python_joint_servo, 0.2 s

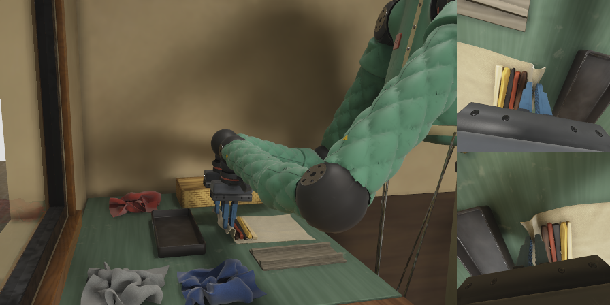R joints 16 26 -35 111 29 -102 -63, 636 -144 47, 8 2 -100, -97 -24 -8, 7. L joints 45 28 -77 108 45 -91 -2, 608 -11 47, 8 2 -100, 97 24 8, 8. Torso joints 824. Base. Camera 600 1159 467, 1 -98 -18, -100 -1 1
right.servo_j([0.279, 0.449, -0.613, 1.929, 0.507, -1.788, -1.091])
right.gripper.move(0.007)
left.servo_j([0.782, 0.481, -1.351, 1.877, 0.777, -1.594, -0.027])
left.gripper.move(0.008)
torso.move(0.824)
base.move(0.000, 0.000, 0.000)

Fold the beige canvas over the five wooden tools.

right.servo_j([0.259, 0.463, -0.611, 1.965, 0.490, -1.765, -1.083])
right.gripper.move(0.006)
left.servo_j([0.781, 0.481, -1.365, 1.903, 0.736, -1.607, -0.001])
left.gripper.move(0.006)
